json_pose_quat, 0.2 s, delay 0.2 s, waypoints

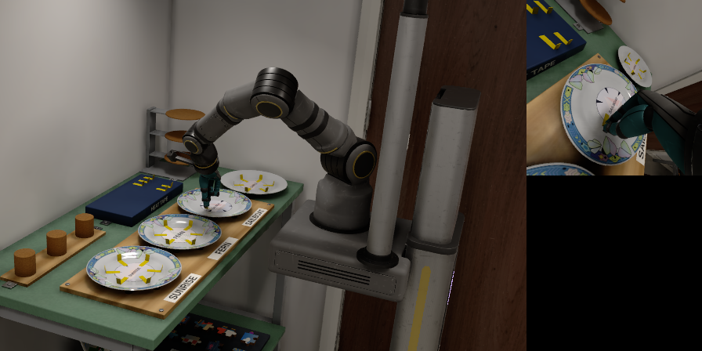R 432 -58 36, 2 14 -99, -13 -98 -14, 0, tips 13 34 105, 14 43 105, 5 37 59. Base. Camera -234 1490 731, 30 -89 -34, -94 -34 8
{"arm": {"position": [0.432, -0.058, 0.036], "rotation": [0.070, -0.995, 0.065, -0.005], "gripper": 0.000, "thumb": [0.013, 0.034, 0.105], "index": [0.014, 0.043, 0.105], "middle": [0.005, 0.037, 0.059]}, "base": [0.000, 0.000, 0.000]}

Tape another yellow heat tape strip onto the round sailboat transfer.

{"arm": {"position": [0.431, -0.052, 0.024], "rotation": [0.070, -0.995, 0.066, -0.003], "thumb": [0.014, 0.040, 0.103], "index": [0.014, 0.042, 0.104], "middle": [0.005, 0.037, 0.058]}}
